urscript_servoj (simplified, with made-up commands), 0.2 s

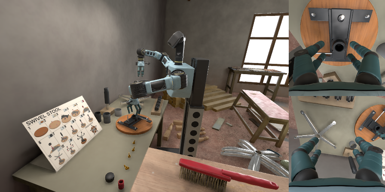R joints 147 70 -124 119 -64 99 136, 376 -290 390, 0 0 -100, 0 100 0, 88, tips 19 -52 131, 19 52 131, -19 52 131, -19 -52 131. L joints 82 29 -102 108 -102 78 52, 394 57 128, 0 1 -100, 87 -49 -1, 60, tips 18 39 131, 19 -38 131, -19 -38 131, -19 37 131. Torso joints 652. Base. Camera 227 1143 670, 7 -94 -34, -100 -8 2
right: servoj([2.5662, 1.2141, -2.1645, 2.0759, -1.1254, 1.7328, 2.3692])
right: rq_move(55)
right: set_thumb([0.019, -0.052, 0.131])
right: set_index([0.019, 0.052, 0.131])
right: set_middle([-0.019, 0.052, 0.131])
right: set_ring([-0.019, -0.052, 0.131])
left: servoj([1.4361, 0.5034, -1.7785, 1.8899, -1.7770, 1.3633, 0.9132])
left: rq_move(118)
left: set_thumb([0.018, 0.039, 0.131])
left: set_index([0.019, -0.038, 0.131])
left: set_middle([-0.019, -0.038, 0.131])
left: set_ring([-0.019, 0.037, 0.131])
set_torso([0.652])
set_base([0.000, 0.000, 0.0000])

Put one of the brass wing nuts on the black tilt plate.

right: servoj([2.5669, 1.2129, -2.1637, 2.0760, -1.1246, 1.7334, 2.3703])
right: rq_move(77)
right: set_thumb([0.019, -0.046, 0.131])
right: set_index([0.019, 0.047, 0.131])
right: set_middle([-0.019, 0.047, 0.131])
right: set_ring([-0.019, -0.047, 0.131])
left: servoj([1.5017, 0.7371, -1.7620, 2.0634, -1.7339, 1.3994, 0.9075])
left: rq_move(195)
left: set_thumb([0.018, 0.022, 0.128])
left: set_index([0.019, -0.012, 0.126])
left: set_middle([-0.019, -0.012, 0.126])
left: set_ring([-0.019, 0.011, 0.126])
set_base([0.000, 0.000, -0.0001])
